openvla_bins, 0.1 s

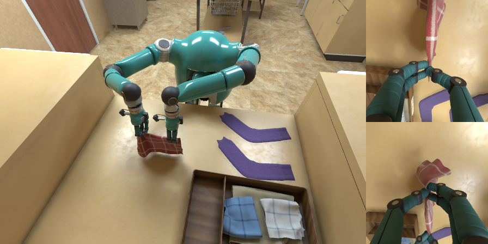R -188 53 889, 4 71 70, 19 -69 69, 0, tips 0 -4 142, 12 7 144, -12 7 145. L -39 73 862, 2 72 70, 20 -69 70, 0, tips 0 4 142, 12 -6 144, -12 -6 144. Base. Camera 878, -5 -64 -77

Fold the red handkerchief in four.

128 128 128 128 128 128 0 128 128 128 128 128 128 128 128 128 128 128 128 128 128 128 0 128 128 128 128 128 128 128 128 128 128 128 128
